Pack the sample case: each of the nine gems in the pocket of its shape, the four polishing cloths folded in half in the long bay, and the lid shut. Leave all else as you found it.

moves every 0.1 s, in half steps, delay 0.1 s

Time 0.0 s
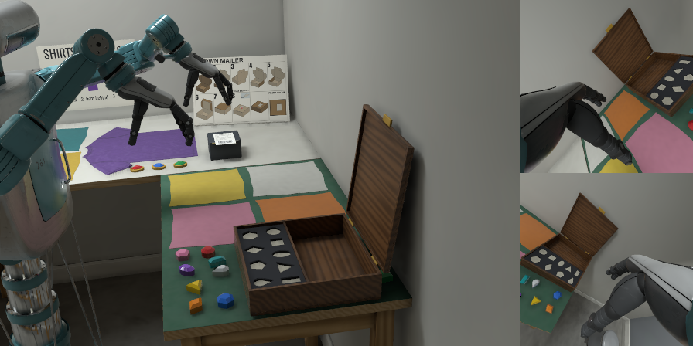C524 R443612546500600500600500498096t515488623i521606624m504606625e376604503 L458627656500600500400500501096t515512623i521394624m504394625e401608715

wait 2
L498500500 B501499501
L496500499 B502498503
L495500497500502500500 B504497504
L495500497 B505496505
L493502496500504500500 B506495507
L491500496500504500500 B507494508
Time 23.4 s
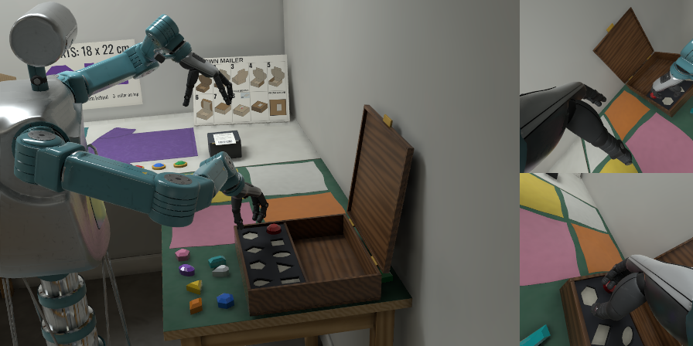C524 R481698611501600501570499571042t515518624i521575625m504576626e450636523 L458627656500600500400500501096t515512623i521394624m504394625e404610716

R420506465500484502500
R420506465500484500500
R420506465500484500500
R422506466500484502500
R427510469500484502500
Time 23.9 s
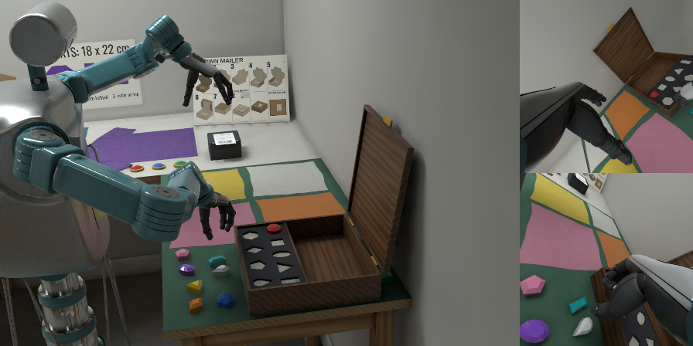C524 R460699602501600500559499581042t515518624i521575625m504576626e444637510 L458627656500600500400500501096t515512623i521394624m504394625e404610716

R436514473500486502500e482504473
R449524480500490500500e486506480
R464532486500492500500e486514489
R474540490500494502500
R481544492500496502500
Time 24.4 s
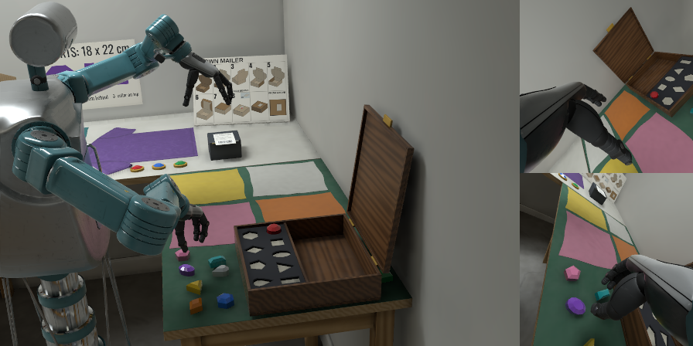C524 R445704596500600501550499587042t515518624i521575625m504576626e439639503 L458627656500600500400500501096t515512623i521394624m504394625e404610716

R487542493498496500500
R489536495
R493526496500498500500
R496516499
R498508500
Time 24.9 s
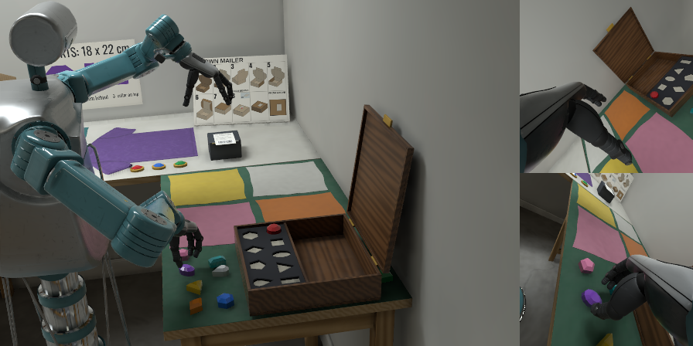C524 R442714594500600500547500588042t515518624i521575625m504576626e437645503 L458627656500600500400500501096t515512623i521394624m504394625e404610716

hold
hold
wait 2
R500502500
R500508500
R498512500500498500500
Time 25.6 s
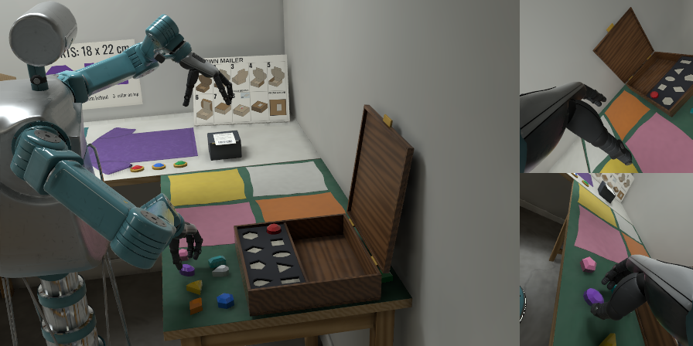C524 R441715594500600500547500588042t515518624i521575625m504576626e436645503 L458627656500600500400500501096t515512623i521394624m504394625e404610716

R498514500
R498514502
R498516502
R498516500
R500514500
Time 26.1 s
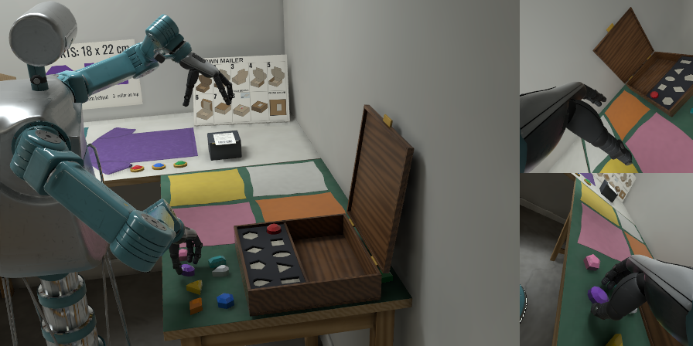C524 R441719594500600500546500589042t515518624i521575625m504576626e436647503 L458627656500600500400500501096t515512623i521394624m504394625e404610716

R500510500
R500508500
R500506500
hold
hold
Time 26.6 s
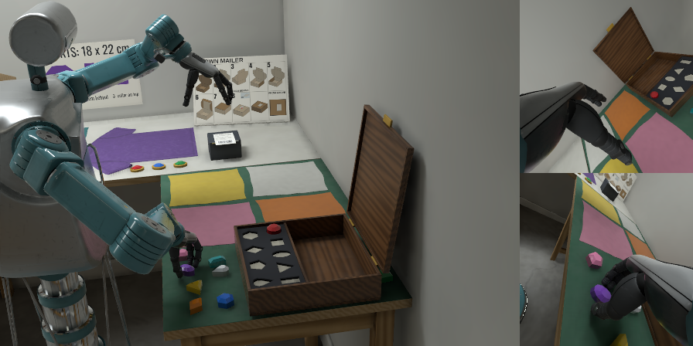C524 R441721594500600500546500589042t515518624i521575625m504576626e435649504 L458627656500600500400500501096t515512623i521394624m504394625e404610716

Rt500503500i500497500m500497500
Rt500505500i500495500m500494500
hold
Rt500504500i500495500m500494500
Rt500504500i500495500m500494500
Rt500504500i500495500m500494500
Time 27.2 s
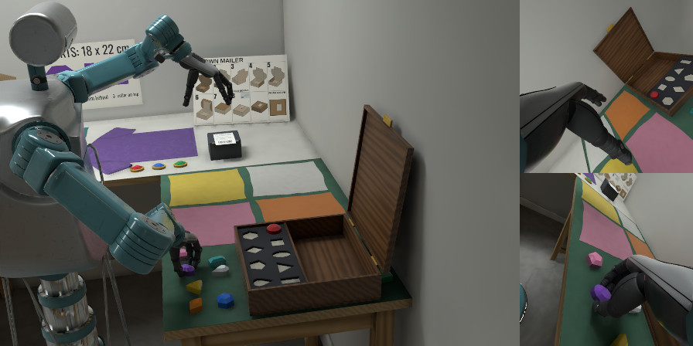C524 R441721594500600500546500589030t515523624i521569625m504569626e435649504 L458627656500600500400500501096t515512623i521394624m504394625e404610716

Rt500504500i500495500m500494500
Rt500499500i500495500m500499500
Rt500502500i500499500m500498499
Rt500507499i500498499m500498499
Rt501512497i500496498m500496498
